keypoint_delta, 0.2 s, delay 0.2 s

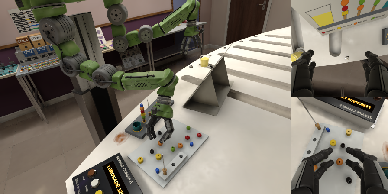R -18 530 515, -27 84 -48, -88 -1 48, 31, tips 19 -24 147, 18 24 147, -18 24 147, -18 -24 146. L 258 354 1102, 0 100 0, -79 0 -62, 126, tips 18 74 147, 18 -74 147, -18 -74 147, -18 74 147. Base. Camera 595, -7 52 85, 99 14 0

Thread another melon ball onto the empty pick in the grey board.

R499505501506500497498501501t500500500i500499500m500500500r500500500 L499500501 B500500500
